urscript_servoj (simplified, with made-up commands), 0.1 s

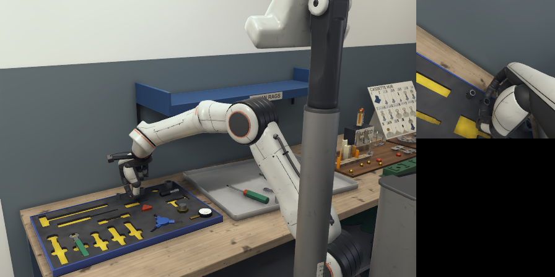R joints -24 31 81 -35 38 27, 762 281 843, 5 -1 -100, 100 7 5, 7, tips 24 46 154, 26 84 157, 9 64 89, -14 61 79, -31 59 72. Torso joints 344. Base. Camera -508 545 1436, 87 -39 -29, -41 -91 -1
servoj([-0.4236, 0.5418, 1.4135, -0.6065, 0.6609, 0.4724])
rq_move(242)
set_thumb([0.024, 0.046, 0.154])
set_index([0.026, 0.084, 0.157])
set_middle([0.009, 0.064, 0.089])
set_ring([-0.014, 0.061, 0.079])
set_little([-0.031, 0.059, 0.072])
set_torso([0.344])
set_base([0.000, 0.000, 0.0000])

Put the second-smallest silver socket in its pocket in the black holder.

servoj([-0.4232, 0.5408, 1.4129, -0.6049, 0.6627, 0.4697])
rq_move(237)
set_thumb([0.024, 0.044, 0.154])
set_index([0.026, 0.086, 0.156])
set_ring([-0.015, 0.061, 0.079])
set_little([-0.031, 0.059, 0.073])
